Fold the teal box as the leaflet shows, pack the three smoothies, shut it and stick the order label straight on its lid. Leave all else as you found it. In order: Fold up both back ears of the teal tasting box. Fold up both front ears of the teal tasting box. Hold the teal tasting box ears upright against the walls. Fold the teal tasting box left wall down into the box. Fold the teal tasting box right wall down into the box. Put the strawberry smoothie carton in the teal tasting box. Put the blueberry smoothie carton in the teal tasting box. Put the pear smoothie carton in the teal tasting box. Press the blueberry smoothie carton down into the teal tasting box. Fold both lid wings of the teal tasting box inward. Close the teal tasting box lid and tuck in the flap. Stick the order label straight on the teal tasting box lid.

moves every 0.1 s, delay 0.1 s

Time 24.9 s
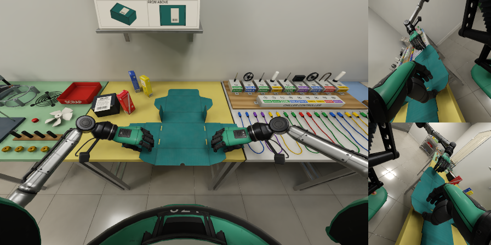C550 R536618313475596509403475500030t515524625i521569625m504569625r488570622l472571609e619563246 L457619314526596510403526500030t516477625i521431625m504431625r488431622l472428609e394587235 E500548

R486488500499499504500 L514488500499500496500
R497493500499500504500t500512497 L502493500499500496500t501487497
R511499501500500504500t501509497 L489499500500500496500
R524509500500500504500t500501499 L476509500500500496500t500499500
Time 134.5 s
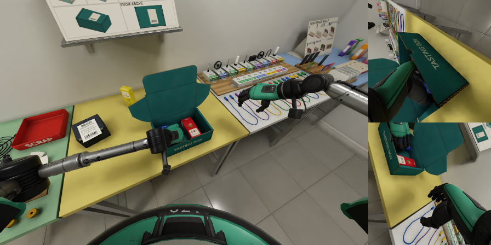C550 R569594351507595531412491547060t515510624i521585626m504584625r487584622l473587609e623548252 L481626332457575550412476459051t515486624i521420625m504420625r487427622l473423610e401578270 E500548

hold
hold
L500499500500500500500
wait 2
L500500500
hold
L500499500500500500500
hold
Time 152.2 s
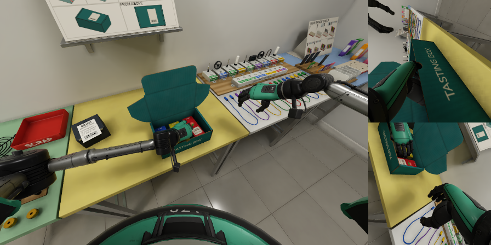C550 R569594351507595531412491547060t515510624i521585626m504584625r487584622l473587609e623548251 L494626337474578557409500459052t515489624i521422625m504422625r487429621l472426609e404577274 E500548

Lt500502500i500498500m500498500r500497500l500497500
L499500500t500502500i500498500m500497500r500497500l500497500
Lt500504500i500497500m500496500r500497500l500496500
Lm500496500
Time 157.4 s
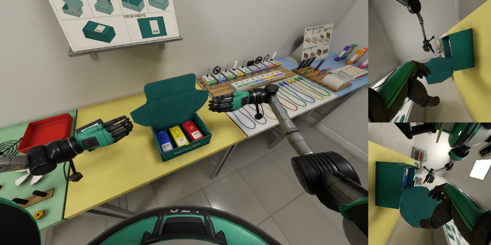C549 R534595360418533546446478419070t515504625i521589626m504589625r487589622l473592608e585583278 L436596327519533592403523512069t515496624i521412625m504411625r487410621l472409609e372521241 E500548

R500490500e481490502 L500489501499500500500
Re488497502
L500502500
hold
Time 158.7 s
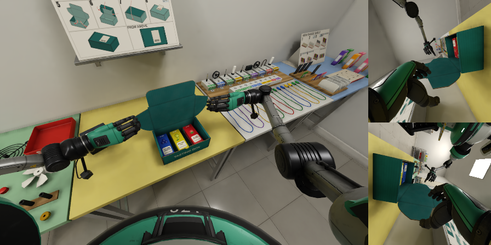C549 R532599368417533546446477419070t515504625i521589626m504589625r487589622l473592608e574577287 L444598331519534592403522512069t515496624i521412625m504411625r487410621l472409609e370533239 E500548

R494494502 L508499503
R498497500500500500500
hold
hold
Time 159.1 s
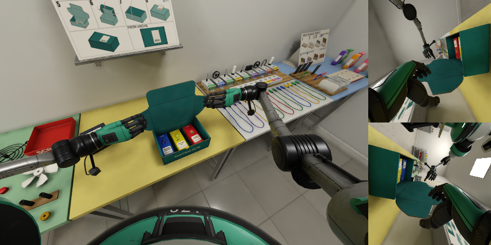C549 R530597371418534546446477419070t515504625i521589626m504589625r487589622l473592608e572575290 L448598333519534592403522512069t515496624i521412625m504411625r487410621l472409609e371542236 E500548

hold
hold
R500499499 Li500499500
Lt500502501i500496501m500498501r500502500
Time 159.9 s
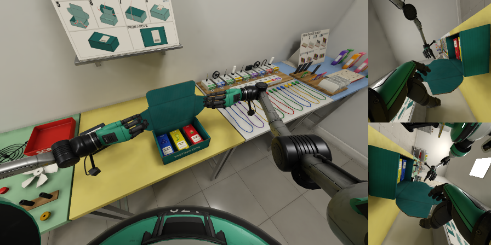C549 R530597371418534546446477419070t515504625i521589626m504589625r487589622l473592608e572575290 L448598333520534592403522512085t515503625i522402626m504405626r487433615l474423611e371541236 E500548

Lr502509468l502516459
Ll499499478
Lr500499497l500498492
Lr500500499
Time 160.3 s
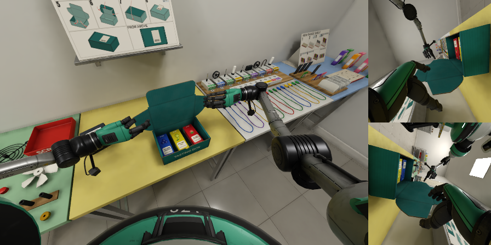C549 R530597371418534546446477419070t515504625i521589626m504589625r487589622l473592608e572575290 L448598333520534592403523512096t515512623i523397625m506394625r490460567l478462564e371541236 E500548

Ll501500498
hold
hold
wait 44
Le500497502
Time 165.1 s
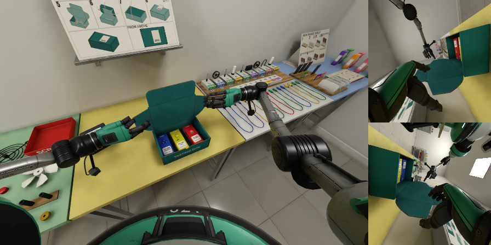C549 R530597371418534546446477419070t515504625i521589626m504589625r487589622l473592608e572575290 L448598333520534592403522512096t515512623i523396625m506394625r490460566l479461560e371541236 E500548

hold
L500499500501500500500
Re499500500 Le500497503
L500500500500499500500
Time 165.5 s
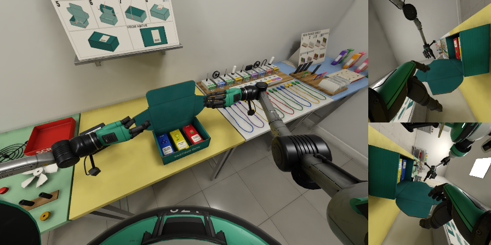C549 R530597370418534546446477419070t515504625i521589626m504589625r487589622l473592608e572575289 L448598333520534592403523512096t515512623i523396625m506394625r490460566l479461560e371541237 E500548

L502502502497496502500
L505507500494493504500
L506506500493492504500
L506505499494493504500
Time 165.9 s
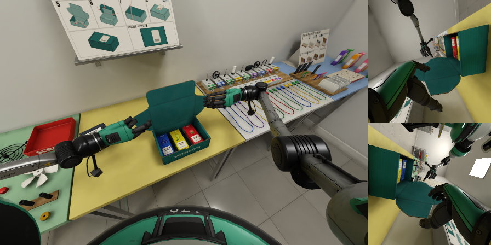C549 R530597370418534546446477419070t515504625i521589626m504589625r487589622l473592608e572575289 L449599333513539591402520505096t515512623i523396625m506394625r490460566l479461560e371541237 E500548

L505504500495493503500
L505505499495494503500
L505504500495494502500
L506504500494494502500
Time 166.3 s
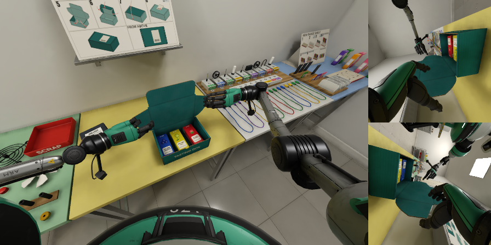C549 R530597371418534546446477419070t515504625i521589626m504589625r487589622l473592608e572575290 L451601333504545589401517496096t515512623i523396625m506394625r490460566l479461560e371544237 E500548

L505504500494494503500
L505505499494494503500
L506507499492492503500
L510509498488486504500
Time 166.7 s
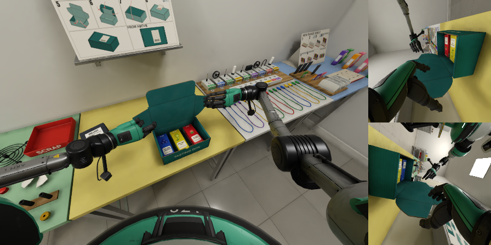C549 R530597371418534546446477419070t515504625i521589626m504589625r487589622l473592608e572575289 L453603333495551586402513487096t515512623i523396625m506394625r490460566l479461560e372547239 E500548

L513511497483482505500
L516512495480479504500
L519508493476475503500
L521503489473470501500
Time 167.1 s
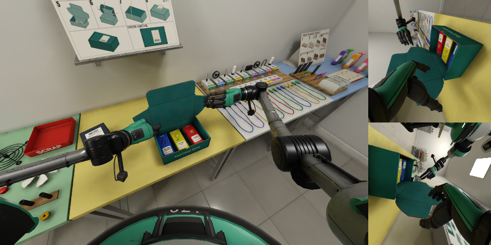C549 R530597371418534546446477419070t515504625i521589626m504589625r487589622l473592608e572575290 L457609332472569566409502460096t515512623i523396625m506394625r490460566l479461560e376557247 E500548

L521499482472468498500
L519500476473467495500e540534535
L515503469476467493500e532523525
L512507465480471493500e523517514
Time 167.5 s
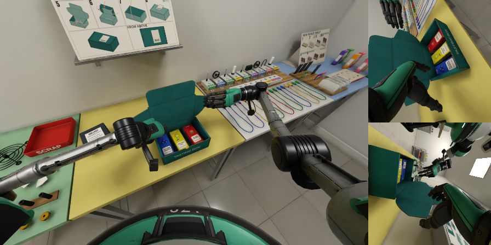C549 R530597370418534546446477419070t515504625i521589626m504589625r487589622l473592608e572575289 L465610322457588520433483428096t515512623i523396625m506394625r490460566l479461560e390574261 E500548

L507509470487480495500e513512502
L504508479493489497500
L501504489498495499500
hold
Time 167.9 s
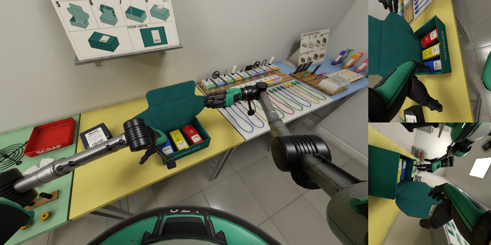C549 R530597371418533546446477419070t515504625i521589626m504589625r487589622l473592608e572575290 L468613310461592495450474417096t515512623i523396625m506394625r490460566l479461560e396579264 E500548

hold
hold
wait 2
L499501500
hold
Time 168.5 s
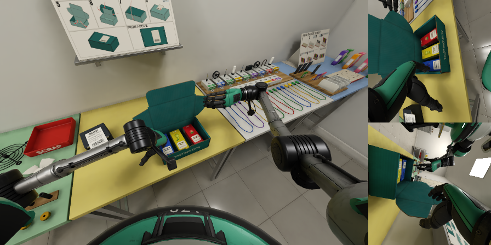C549 R530597371418534546446477419070t515504625i521589626m504589625r487589622l473592608e572575290 L468614310461592495451474417096t515512623i523396625m506394625r490460566l479461560e396579264 E500548

hold
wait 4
Lt507496502i501495498m500499500
Lt536475501i501485493m500491499r500501508l500500501
Lt557444488i502471483m499477495r498488538l499499518
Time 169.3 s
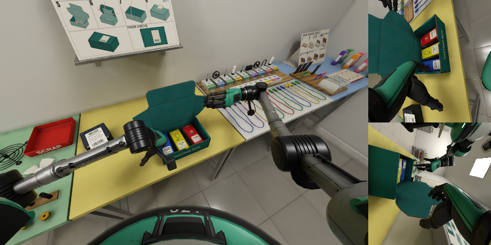C549 R530597371418534546446477419070t515504625i521589626m504589625r487589622l473592608e572575290 L468614310461592495451474417096t517511623i523396625m506394625r490460566l479461560e396579263 E500548

Lt550419467i503466475m498461483r493443553l492475541
Lt511413454i502476481m498465479r493400523l481431533
Lt484438463m499480484r495411492l481420504
Li501494494m500492492
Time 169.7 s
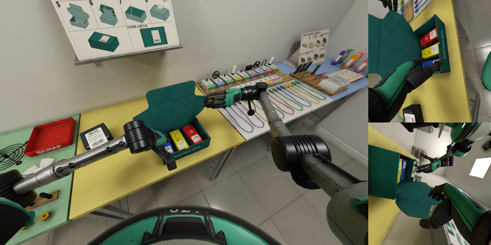C549 R530597371418534546446477419070t515504625i521589626m504589625r487589622l473592608e572575290 L468614310461592495451474417044t576416585i526363605m505352607r483383617l466415605e396579263 E500548

Lt490490494m500497497l498479485
Lt494496498i500496496r499495495l501494494
L499502501i500500499
L497506502t496498500i500500499l500499499
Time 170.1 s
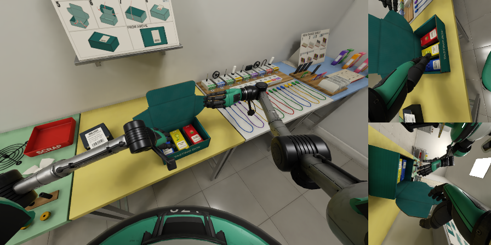C549 R530597371418534546446477419070t515504625i521589626m504589625r487589622l473592608e572575290 L468614310461592495451475417030t558397575i526359600m505347602r482356598l460378586e396579263 E500548

L495515503i500500499
L492523504i500496495
L491528506
L490529506t500500499
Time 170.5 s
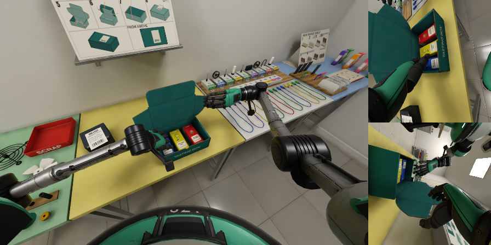C549 R530597371418533546446477419070t515504625i521589626m504589625r487589622l473592608e572575290 L465621311461592495451474417027t556396575i526361602m505347602r482355597l460377585e395579261 E500548

L492527507i501496495
L493524506
L495520505
L497516502i500501500
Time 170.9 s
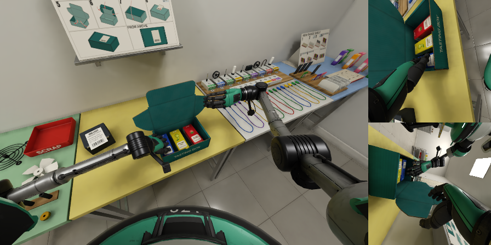C549 R530597371418534546446477419070t515504625i521589626m504589625r487589622l473592608e572575290 L462631314461592495451474417028t556396574i527359600m505347602r482355597l460377585e393580258 E500548

L499512501i500497497
L500509500
L499510499
L498511500i500500499l502501502
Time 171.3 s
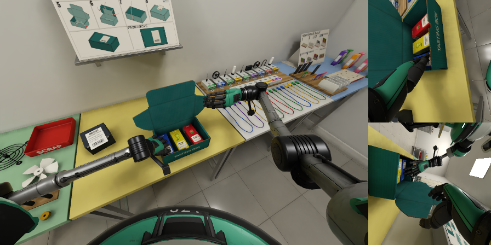C549 R530597371418533546446477419070t515504625i521589626m504589625r487589622l473592608e572575290 L462635315461592497451476416029t556396574i527358599m505347602r482355597l458375582e393580257 E500548

L499510500i500500499
L499509500i500499498l504504506
L500507500i501499498m500500499l503504506
L500506500l502505506
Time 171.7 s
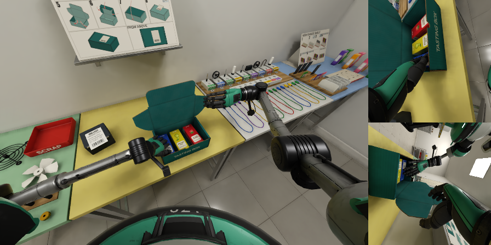C549 R530597371418533546446477419070t515504625i521589626m504589625r487589622l473592608e572575290 L463636315462592499450478416029t556396574i525357598m503346602r482355597l460375582e393581256 E500548

L501506500i503499497m501500500
L502505500i504499497m502501501l501505505
L502505500i505499497
L502505501i505499496
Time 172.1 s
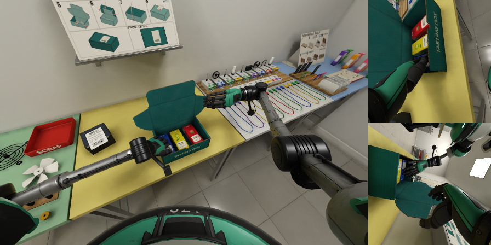C549 R530597371418533546446477419070t515504625i521589626m504589625r487589622l473592608e572575290 L464637316462593498450478416029t556396574i524357598m504347602r482355597l461377585e394581257 E500548

L503505500i506499496m502501502l500503504
L503505500i506500497m502500501l500502503
L503503500i505500498m503501502
L502500501i503501499l500502502
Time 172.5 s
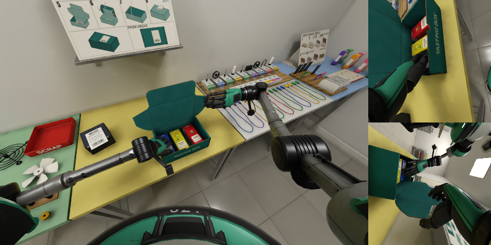C549 R530597371418533546446477419070t515504625i521589626m504589625r487589622l473592608e572575290 L465637316462593498450478416030t556396574i528356594m502346601r482355597l461379588e395582257 E500548

L502495500i501501500
L501488500i500501501m505501501
L502477499i498500502l499500500
L502465497i497501504m501500500l499497496
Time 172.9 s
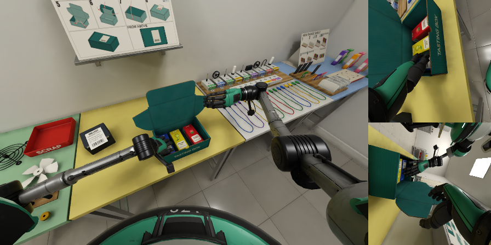C549 R530597370418534546446477419070t515504625i521589626m504589625r487589622l473592608e572575289 L465634316461592496451475416029t556396574i530357594m506347603r482355597l461381589e396582258 E500548

L504459492m498500500e499492511
L505458487i498502504m498500500l499497497
L505466486i499500501
L504477489i500499499m499500499
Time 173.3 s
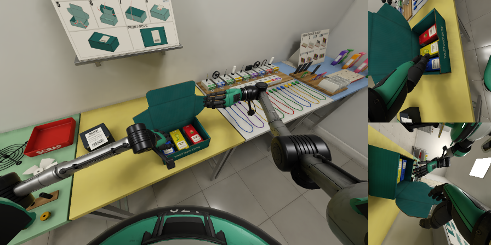C549 R530597371418533546446477419070t515504625i521589626m504589625r487589622l473592608e572575290 L467618313461592496451475417029t556396574i527358598m505347603r482355597l460377585e396580262 E500548

L503487493i500499499
hold
hold
hold
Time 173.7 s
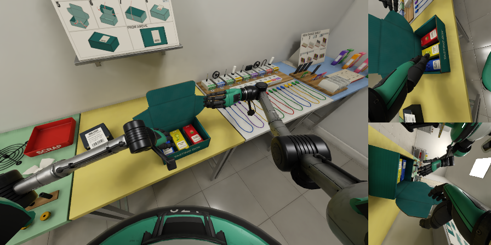C549 R530597371418533546446477419070t515504625i521589626m504589625r487589622l473592608e572575290 L468614310461592495451475417029t556396574i527357597m504347602r482355597l460377585e396580263 E500548

hold
hold
hold
hold
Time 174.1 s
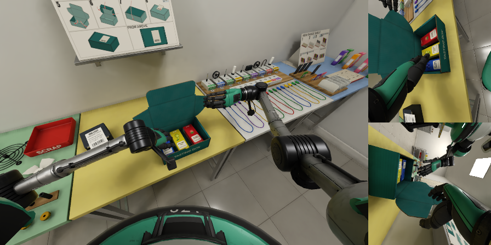C549 R530597371418534546446477419070t515504625i521589626m504589625r487589622l473592608e572575290 L468614310461592495451475417029t556396574i527357597m504347602r482355597l460377585e396580263 E500548

hold
hold
hold
hold
